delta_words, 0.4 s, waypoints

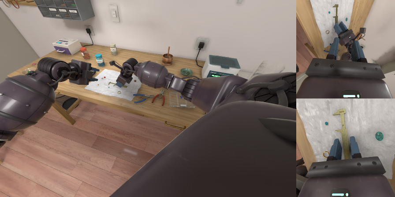R -182 480 556, -51 84 17, 29 -2 96, 26. L -264 329 446, 29 64 71, 23 -77 60, 36. Camera 502, 0 75 66, 100 0 0

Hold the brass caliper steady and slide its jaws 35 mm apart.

R right 5 up 21 near 1 open 1 L right 0
